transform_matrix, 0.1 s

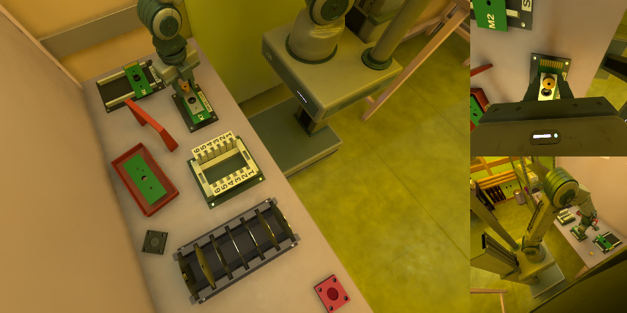R 487 -34 908, 0 -1 -100, -97 -25 0, 35. Base. Camera 546 428 1440, -15 -35 -93, -88 47 -4
matrix: 0.250 -0.968 0.004 0.487 -0.968 -0.250 -0.006 -0.034 0.007 -0.002 -1.000 0.908; gripper: 0.035
base: 0.000 0.000 0.000

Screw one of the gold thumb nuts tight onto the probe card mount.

matrix: 0.682 -0.731 0.000 0.487 -0.731 -0.682 -0.014 -0.035 0.010 0.010 -1.000 0.908
